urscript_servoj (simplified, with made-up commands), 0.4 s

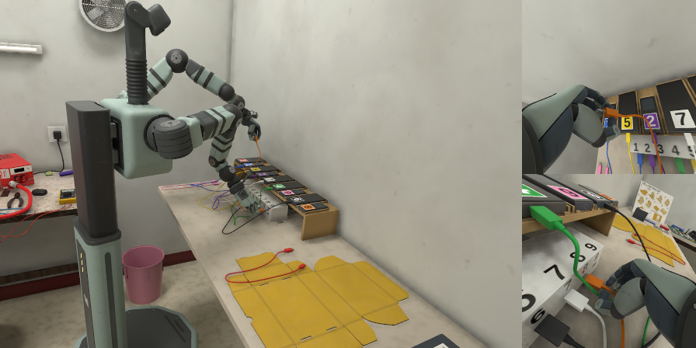R joints 102 -18 28 95 69 -6 127, 460 -170 21, 45 -11 -89, -23 -97 0, 5, tips 15 26 91, 15 51 92, 5 37 62, -8 34 55. L joints 140 -8 34 89 35 -13 30, 591 16 270, 7 -20 -98, -94 -34 0, 2, tips 12 -28 90, 16 -48 92, 5 -38 52, -8 -37 47. Torso joints 753. Base. Camera -388 -1126 647, 63 70 -33, 76 -65 8
right: servoj([1.7881, -0.3068, 0.4899, 1.6651, 1.2108, -0.1059, 2.2205])
right: rq_move(240)
right: set_thumb([0.015, 0.026, 0.091])
right: set_index([0.015, 0.051, 0.092])
right: set_middle([0.005, 0.037, 0.062])
right: set_ring([-0.008, 0.034, 0.055])
left: servoj([2.4499, -0.1409, 0.5965, 1.5577, 0.6148, -0.2201, 0.5239])
left: rq_move(249)
left: set_thumb([0.012, -0.028, 0.090])
left: set_index([0.016, -0.048, 0.092])
left: set_middle([0.005, -0.038, 0.052])
left: set_ring([-0.008, -0.037, 0.047])
set_torso([0.753])
set_base([0.000, 0.000, 0.0000])

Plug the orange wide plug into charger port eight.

right: servoj([1.7829, -0.3093, 0.4873, 1.6450, 1.2119, -0.1174, 2.2126])
right: rq_move(251)
right: set_thumb([0.015, 0.029, 0.091])
right: set_index([0.015, 0.048, 0.091])
right: set_ring([-0.008, 0.034, 0.056])
left: rq_move(255)
left: set_thumb([0.013, -0.036, 0.087])
left: set_index([0.017, -0.039, 0.087])
set_base([0.000, 0.000, 0.0001])
